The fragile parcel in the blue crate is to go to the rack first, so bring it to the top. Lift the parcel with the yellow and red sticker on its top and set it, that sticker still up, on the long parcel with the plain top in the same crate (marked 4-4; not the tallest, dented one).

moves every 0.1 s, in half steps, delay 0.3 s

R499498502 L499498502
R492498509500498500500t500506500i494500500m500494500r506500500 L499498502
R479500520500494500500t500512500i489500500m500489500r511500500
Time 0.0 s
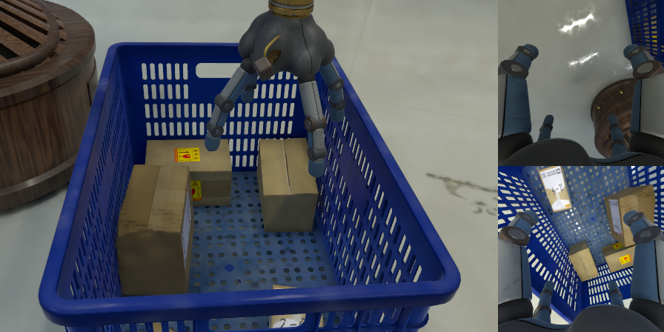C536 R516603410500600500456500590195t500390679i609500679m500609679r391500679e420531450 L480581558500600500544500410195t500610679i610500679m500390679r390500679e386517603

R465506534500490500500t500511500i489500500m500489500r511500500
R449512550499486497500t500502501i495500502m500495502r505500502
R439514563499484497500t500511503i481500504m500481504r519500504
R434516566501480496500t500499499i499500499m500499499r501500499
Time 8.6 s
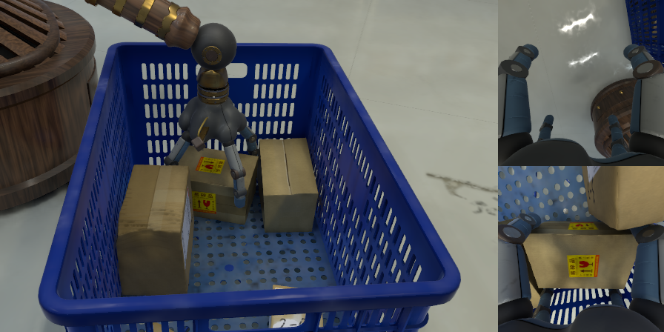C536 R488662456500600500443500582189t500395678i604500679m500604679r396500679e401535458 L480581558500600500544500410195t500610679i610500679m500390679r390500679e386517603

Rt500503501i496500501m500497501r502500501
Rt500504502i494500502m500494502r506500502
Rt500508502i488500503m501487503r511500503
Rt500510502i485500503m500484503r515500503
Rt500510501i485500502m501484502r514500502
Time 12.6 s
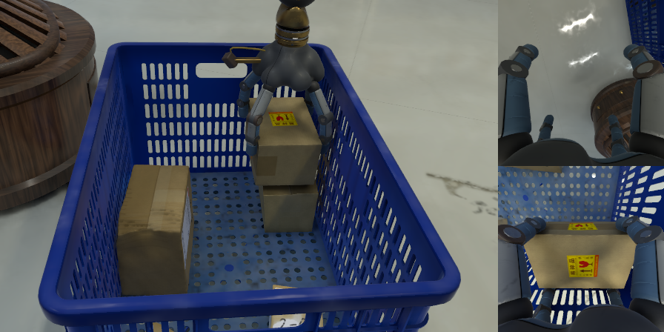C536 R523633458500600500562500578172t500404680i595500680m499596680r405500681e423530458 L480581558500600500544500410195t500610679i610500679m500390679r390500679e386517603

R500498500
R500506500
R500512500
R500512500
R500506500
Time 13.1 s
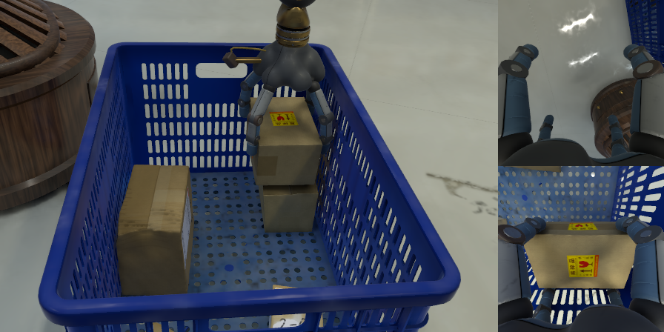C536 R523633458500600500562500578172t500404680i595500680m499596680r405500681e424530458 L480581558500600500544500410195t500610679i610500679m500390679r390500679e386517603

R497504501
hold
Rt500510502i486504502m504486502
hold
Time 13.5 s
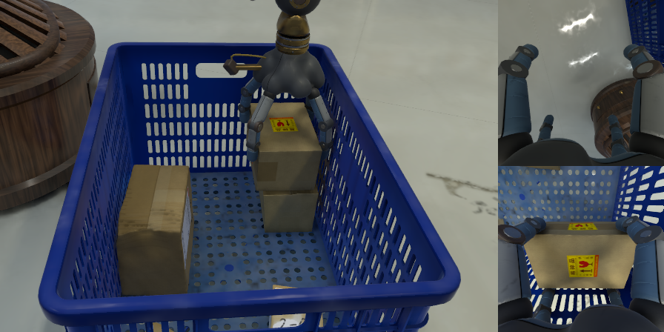C536 R523636458500600500562500578172t500404680i595500680m499596680r405500681e425529458 L480581558500600500544500410195t500610679i610500679m500390679r390500679e386517603

hold
R500498500t500505501i493502501m502492501r506498501
Rt500499500i500499500m500499500r500499500
R498496499t500499500i501500500m500501500r499500500
Rt500498499i502500500m500501500r498499500
Rt500498500m501502501r498499501
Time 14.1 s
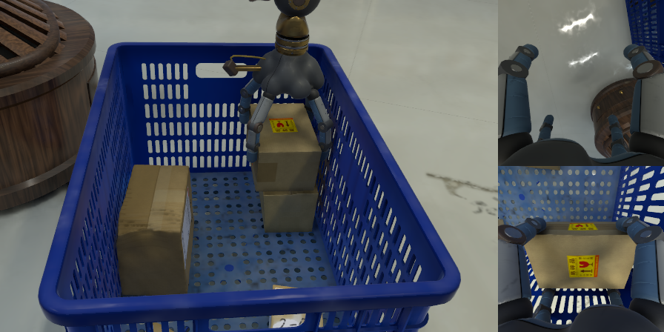C536 R523636458500600500562500578172t500404680i596500680m499596680r405501681e425529458 L480581558500600500544500410195t500610679i610500679m500390679r390500679e386517603

R499494502t500497500i503500501m501502501r497499501
Rt500497500i502500500m501503500r497499500
R500492500
R498482499t500497500i501500499r499500499
R498468499i502500499m500501499r498500499
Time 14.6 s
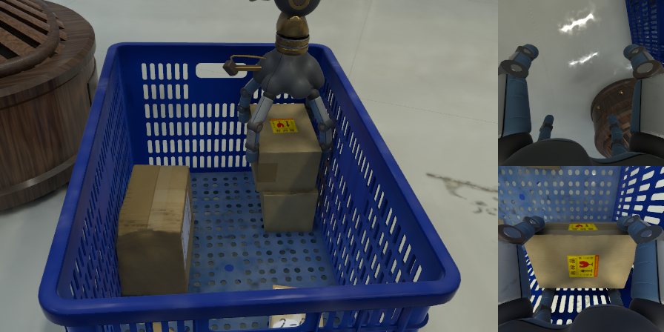C536 R523636458500600500562500578179t500401679i599500680m499600680r402501681e425529458 L480581558500600500544500410195t500610679i610500679m500390679r390500679e386517603

R497448501i503500499
R497430498r498500499
R489416495
R482406491m500501500
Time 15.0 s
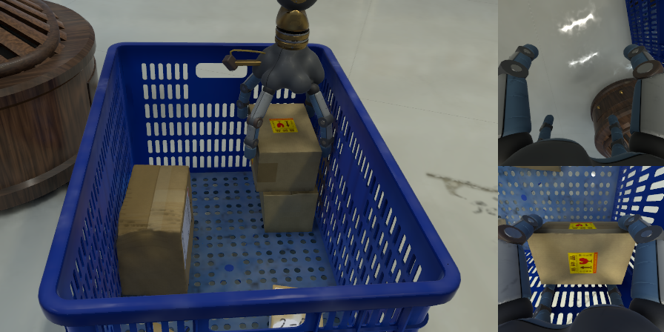C536 R523633458500600500562500578185t500397679i600500680m499602680r400500680e423530458 L480581558500600500544500410195t500610679i610500679m500390679r390500679e386517603

R476406489
R474414488
R474424488
R479434488
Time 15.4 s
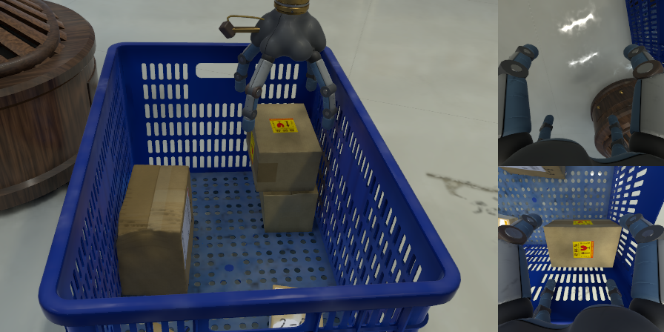C536 R521615457501600500562499578185t500397679i602500679m499602679r398500679e417532458 L480581558500600500544500410195t500610679i610500679m500390679r390500679e386517603

R481446489
R484456492
R491474496
R496490499r499500500
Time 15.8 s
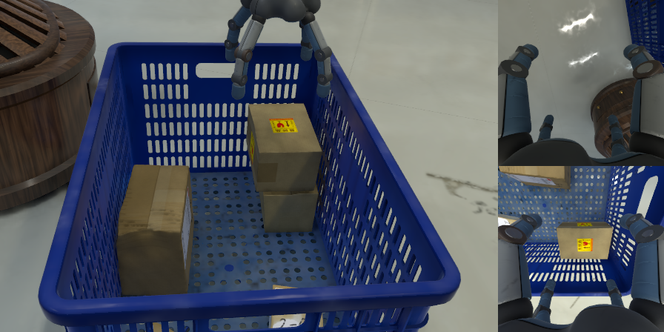C536 R516599454501600500562499578186t500397679i602500679m499603679r398500679e411533458 L480581558500600500544500410195t500610679i610500679m500390679r390500679e386517603

hold
hold
hold
hold
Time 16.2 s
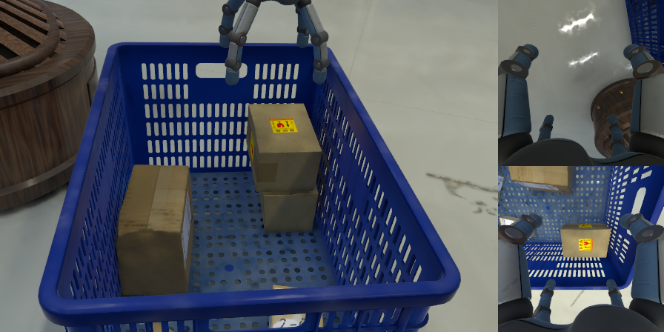C536 R513593453501600500562499578186t500397679i602500679m499603679r398500679e410533457 L480581558500600500544500410195t500610679i610500679m500390679r390500679e386517603

hold
hold
hold
hold
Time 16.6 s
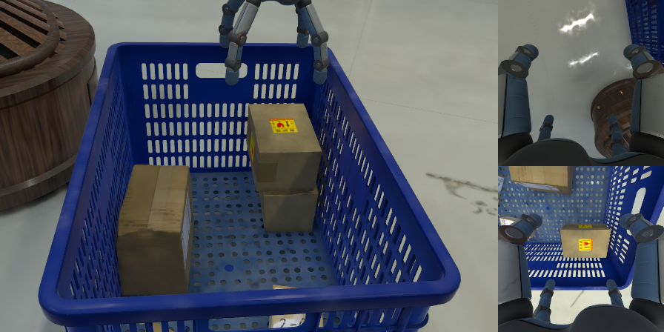C536 R513593453500600500562500578186t500397679i602500679m499603679r397500679e410533457 L480581558500600500544500410195t500610679i610500679m500390679r390500679e386517603

hold
hold
hold
hold
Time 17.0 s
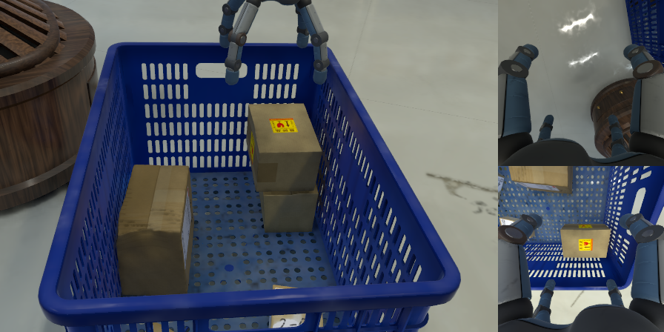C536 R513593453500600500562500578186t500397679i602500679m499603679r397500679e410533457 L480581558500600500544500410195t500610679i610500679m500390679r390500679e386517603

done
